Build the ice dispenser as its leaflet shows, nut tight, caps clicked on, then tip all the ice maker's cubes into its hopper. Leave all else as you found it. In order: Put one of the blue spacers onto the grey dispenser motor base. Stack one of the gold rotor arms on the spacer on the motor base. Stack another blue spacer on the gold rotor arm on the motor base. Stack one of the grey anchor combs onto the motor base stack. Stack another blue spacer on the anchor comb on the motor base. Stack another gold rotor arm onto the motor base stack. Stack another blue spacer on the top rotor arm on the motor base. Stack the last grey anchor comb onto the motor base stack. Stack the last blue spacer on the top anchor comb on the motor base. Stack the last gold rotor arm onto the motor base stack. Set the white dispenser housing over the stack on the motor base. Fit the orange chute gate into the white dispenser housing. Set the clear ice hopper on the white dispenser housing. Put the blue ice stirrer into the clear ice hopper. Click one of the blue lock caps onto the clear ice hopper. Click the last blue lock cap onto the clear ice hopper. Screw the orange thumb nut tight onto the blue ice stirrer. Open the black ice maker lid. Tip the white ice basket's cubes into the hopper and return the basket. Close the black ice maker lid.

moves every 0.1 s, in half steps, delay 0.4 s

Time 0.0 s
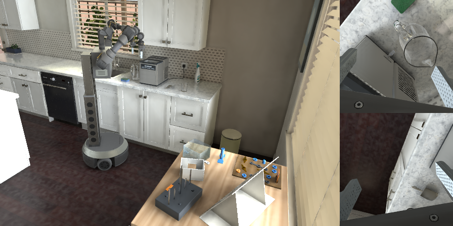C526 R432647903500600500485500599110e408581844 L396655996500600500485500599110e335577999

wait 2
R500500500500496500500
R502500498502490500500
R503502496502484500500
R505502497504478499500
R505502497504472499500
R505502495506466499500e514510480
R507504495506460499500
R509506493509454497500
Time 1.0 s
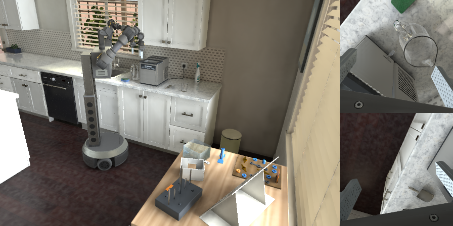C526 R432648902500600501477499597110e409581843 L396655996500600500485500599110e335577999

R511504494509448495500e517510470
R509504493509444493500e520514467
R509504493512440492500e520516465
R511504494512436490500e517516460
R511504494512432488500e517518458
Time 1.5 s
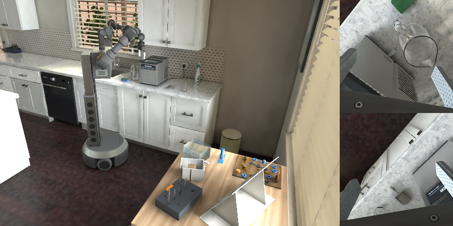C526 R434649901500600507445494583110e411583838 L396655996500600500485500599110e335578999

R512504492513428486500e517520458
R514504492513426484500e518522454
R514502492514424480500e516524452
R514502492516422476500e517524450
R512502490515420472500e515528446
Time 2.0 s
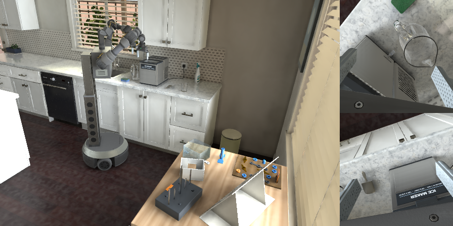C526 R437650900502598519406495534110e417588827 L396655996500600500485500599110e335578999

R512500490515420470500e513528447
R512498490514422466500e511530449
R512496490514422464500e509530447
R512496488513422460500e509532447
R513494486513426458500e507532446
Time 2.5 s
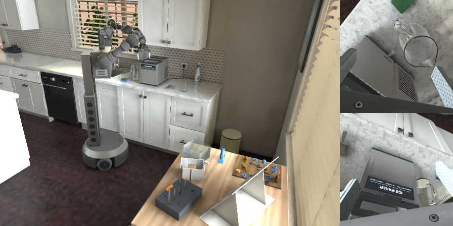C526 R440650898505595532404513474110e420593817 L396655996500600500485500599110e335577999

R511494486512428453500e503534446
R511492486512430451500e501534447
R511492486511432449500e499532449
R511490484509438449500e498532451
R509490483507442448500e496532453
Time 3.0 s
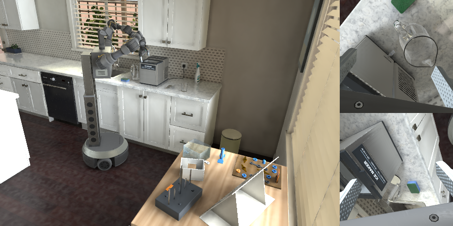C526 R443649895509587548451546426110e423600804 L396655996500600500485500599110e335577999

R509490483507444446500e496534455
R507490483505448446500e493530456
R507490483503454448500e491526458
R505490483502458450500e490526462
R505490483502462452500e490526464
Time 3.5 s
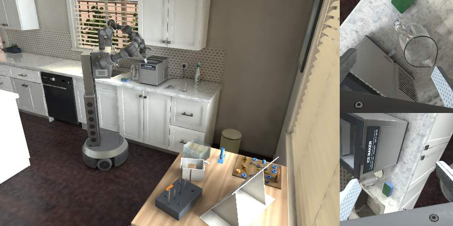C526 R446647891515578561520558421110e422609791 L396655996500600500485500599110e335578999

R505490483499466455500e489522468
R505490483499470457500e489520472
R505492485498472461500e490520474
R504492487498476465500e492518476
R502492488499480469500
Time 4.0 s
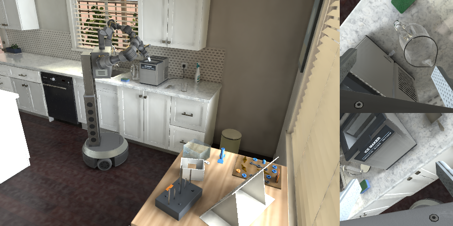C526 R447644886523567571573536442110e420617779 L396655996500600500485500599110e335577999

R502494490498484473500
R501496492498488477500
R501496492499490482500
R501496494500494486500
R500498498499496492500
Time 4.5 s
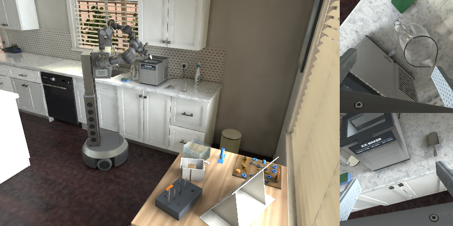C526 R448642883527560575590512458110e418620774 L396655996500600500485500599110e335577999

hold
hold
R500498500
B496500493
B489500479
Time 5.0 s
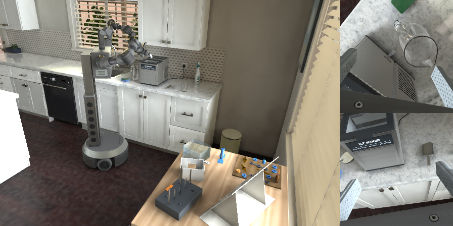C526 R449642881530557576593500464110e416622771 L396655996500600500485500599110e335577999

R497500495 L498498498 B479501460
L495496493 B472501444
B466502433
R491496494 B464502430
B464502431
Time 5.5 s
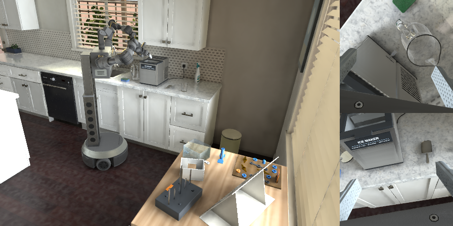C526 R447642877532558575592500461110e412622769 L398656993500600500488500599110e336577999

B468502439
B474501451
B483501468
B493500486
R510502504 L506502503 B502500494
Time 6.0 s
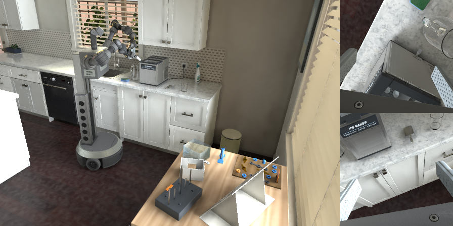C526 R419641843550557565579500439110e356622747 L401655968500600500514500599110e350577999

B509500493
B516500486
B523500478
B529499471
R501502492 B535499465
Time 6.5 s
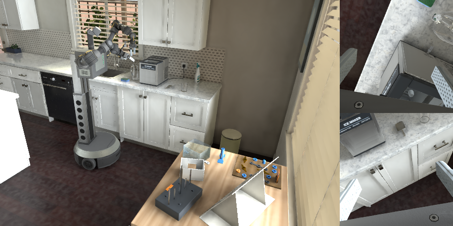C526 R412641837554557561575500434110e344622745 L402655962500600500520500598110e353577999

B541499460
B547498456
L504502499 B553498448
B557497445
B562497441
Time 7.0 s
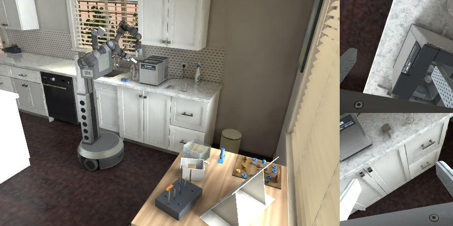C526 R421642820561557555567500426110e344622736 L425655946500600500530500595110e380577992

B566496436
B570496434
B572496432
R498500498 B574495430
B576495426
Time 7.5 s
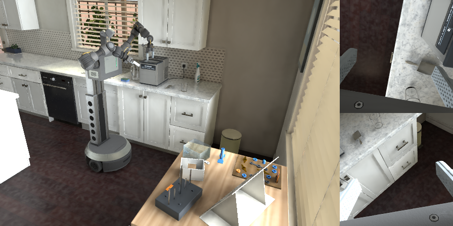C526 R434642787570558542551500414110e340622720 L463655910500600500549500587110e428577964

L496498497 B578495425
B578495426
B577494426
B577494426
B576495430
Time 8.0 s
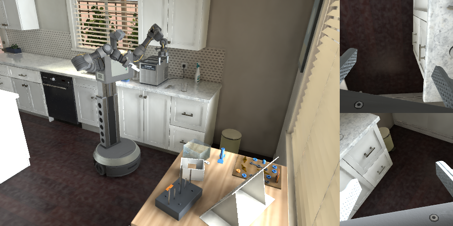C526 R439641748578558525530500405110e334622705 L496655860500600500567500574110e469577926

B575495431
B571495433
R498500500 B568495434
B565496439
B561496444
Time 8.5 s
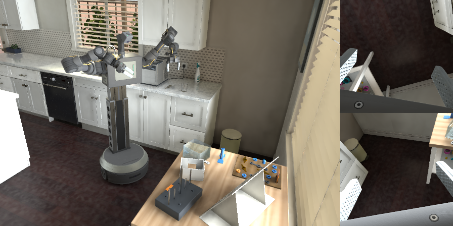C526 R434642701582558504504500400110e321622688 L518655795500600500584500554110e510577865

B557496447
B551497452
R499498504 B546497458
B540498464
B534498468
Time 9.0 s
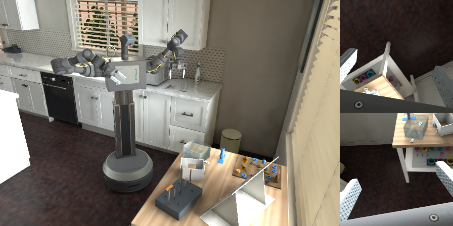C526 R420642664580558485482500402110e307622676 L523655736500600500594500533110e531577805

L499498506 B528498475
B522499481
R501498504 L501498506 B515499489
B508499495
B504499497
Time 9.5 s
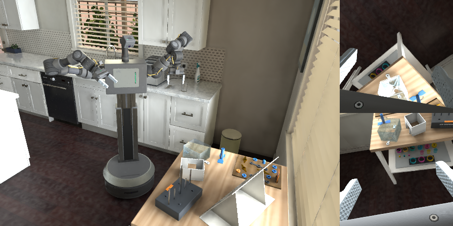C526 R406642641577558473467500406110e295622670 L519655696500600500598500518110e538577758

B505499499
B512499500
B520499503
B527499508
B533500513
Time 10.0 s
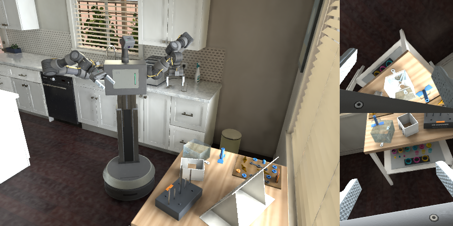C526 R405642637577558471465500406110e294622668 L518655691500600500599500517110e538577752

B540500515
B546501517
L502500502 B552501517
R501502496 B556501518
B561501516
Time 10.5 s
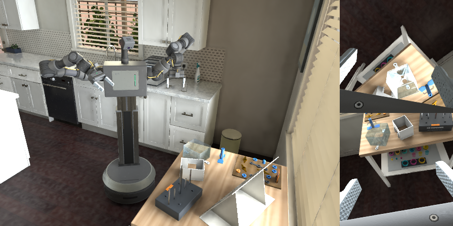C526 R406642624577557471465500406110e295622658 L520655678500600500599500517110e540577741

B565502518
B570502519
B571503518
B574503516
B576503515
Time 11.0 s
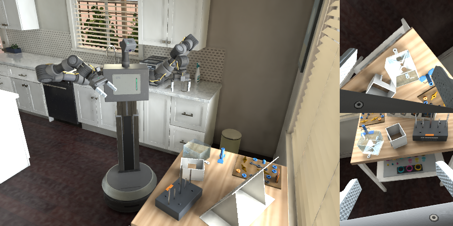C526 R417642597578557474469500405110e304622627 L528655655500600500598500520110e545577720

B578502513
B578502513
B578502513
B577502513
B575502512
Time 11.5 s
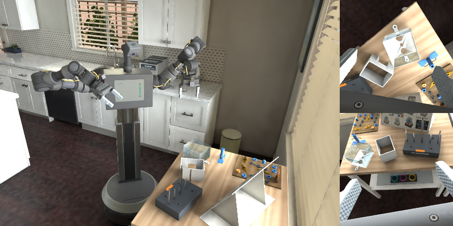C526 R434642561579558479474500403110e319622585 L541655626500600500596500526110e554577691

B573502511
B570502511
B567502510
B563501509
B559501508
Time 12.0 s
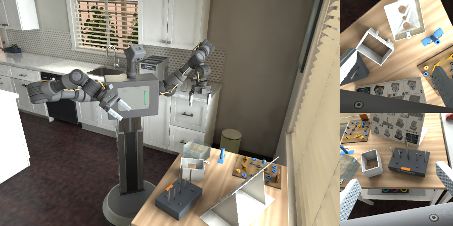C526 R452642523580558483479500402110e336622541 L556655593500600500595500531110e566577660

B554501508
B549501509
B543501506
B537501505
B530501504
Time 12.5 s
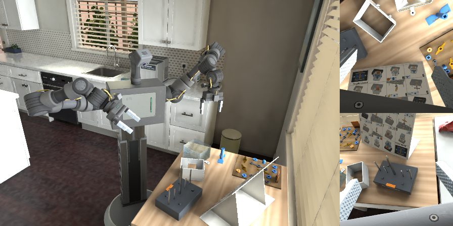C526 R469642490581558487484500401110e355622499 L570655565500600500594500535110e578577629

B524501502
B517501501
B510501500
hold
hold
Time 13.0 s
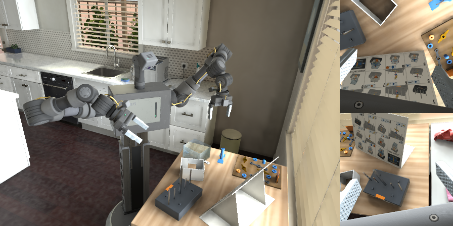C526 R479642474581558489486500401110e364622480 L578655551500600500593500538110e584577616

hold
hold
hold
hold
hold
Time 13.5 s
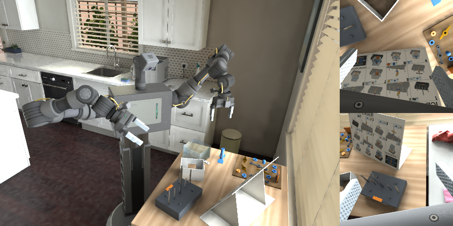C526 R479642472581557488486500401110e364622478 L579655549500600500593500537110e585577613

hold
hold
B500500500
L502498500
L506496501498504500500
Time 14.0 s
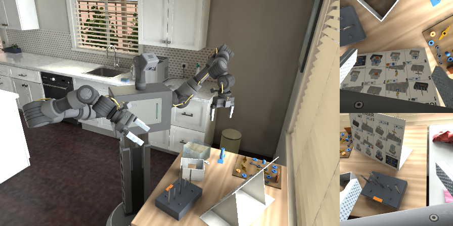C526 R480642472581558489486500401110e365622478 L579655549500600500593500538110e585577613

L511494506494506501500
L517490509492508501500
L522488514489512502500
L526486515488516500500e505510543
L530486515486518500500e504514549
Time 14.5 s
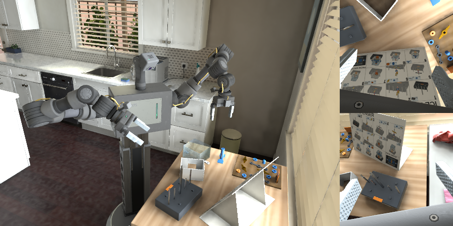C526 R480642471581558489486500401110e365622478 L580654549500600498593501536110e586578615

L532484518484520499500e507518556
L533484520482524501500e512528561
L537484522480528499500e514534563
L540488525478530498500e515542565
L540490525476534496500e517550568
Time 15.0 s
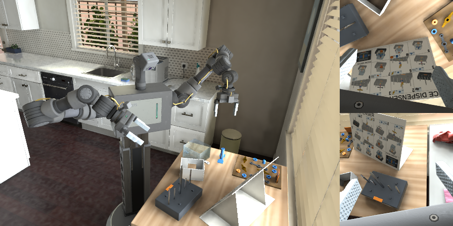C526 R480642472581558489486500401110e365622478 L586651553498599488597504524110e587581624

L538494525474538496500e517558566
L537498521473540493500e520566562
L533502518471544491500e523572557
L530506513470546487500e524576549
L529510507468550484500e526580541
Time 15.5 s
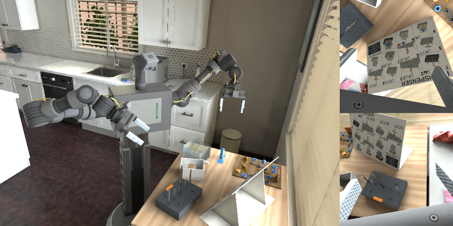C526 R480642472581557489486500401110e365622478 L595648559494595470600505496110e591590640

L525514498467552480500e529586529
L520514489465556478500e532590518
L514514480464558474500e532588505
L509514471463560469500e532584491
L503512460463562465500e536582478
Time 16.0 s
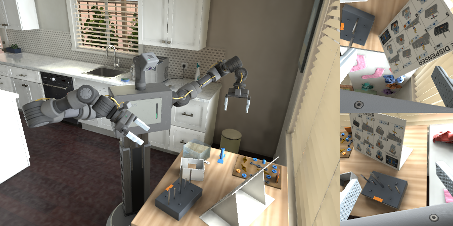C526 R480642472581557489486500401110e365622478 L604649562486585450590489457110e597609654

L496508453462562463500e535574463
L489502445462562459500e536568453
L482498438461564455500e534554443
L476494429461564453500e534544431
L469490422461564453500e531534422
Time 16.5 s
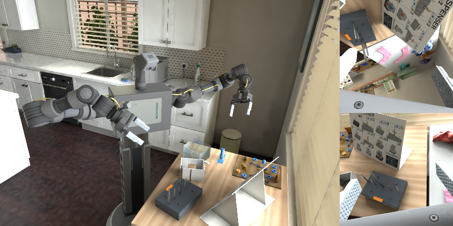C526 R480642472581558489486500401110e365622478 L606653554473570433545448428110e607635652

Re500500500 L458488412461564453500e530522408
L449488404463566453500e525506399
L439488396465566454500e521492386
L429488391467566454500e515478377
L424490396469564454500e504462381
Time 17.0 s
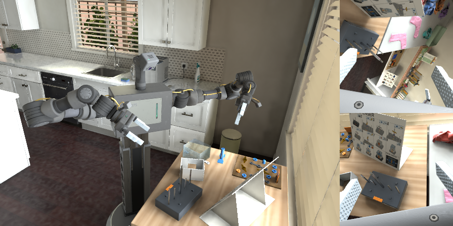C526 R480641472581557489486500401110e365622478 L599651535460559430479420444110e616646634

L423490404473560455500e495448388
L425490414475554453500e486440394
L430492423477550454500e478438403
L438492435479546456500e472434416
L447490442481544458500e468432428
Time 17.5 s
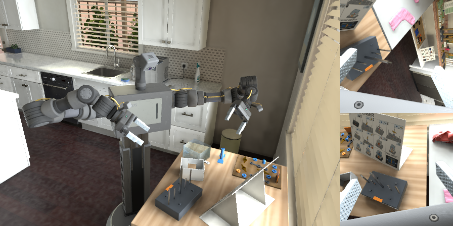C526 R480642472581558489486500401110e365622478 L584649512447560440432428488110e619642610

L456490450483538459500e466434439
L462490459484534461500e464436449
L469490466488530463500e463440457
L476488472489526468500e465444468
L484490475491522470500e468452474
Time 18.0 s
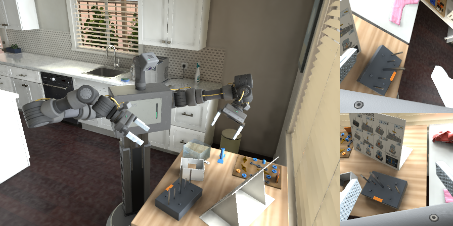C526 R480642472581558489486500401110e365622478 L568647494449571451414461533110e613625586

L489490480492518474500e473460481
L492492485493514481500e476468486
L496494489496510487500
L497496495497506491500
L498498498
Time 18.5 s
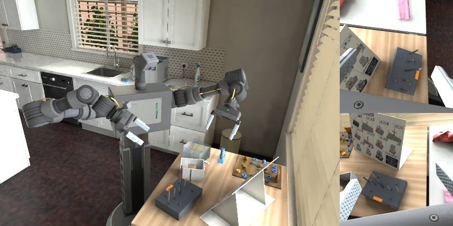C526 R480642472581557489486500401110e365622478 L561644485461580455418493557110e603609574

hold
hold
L505504505500500500460
L522532524500502500460
L543564544498504502460
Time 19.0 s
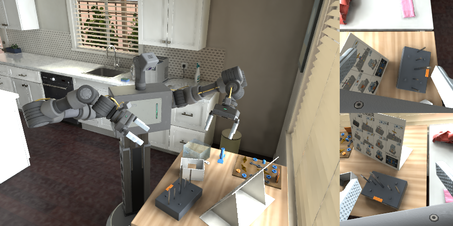C526 R480642472581557489486500401110e365622478 L560643483465582455421500561110e600605573

L559582557497504504460
L565584562497504504460
L561584561498504502472
L555582558498504502500
L555584558500504502500
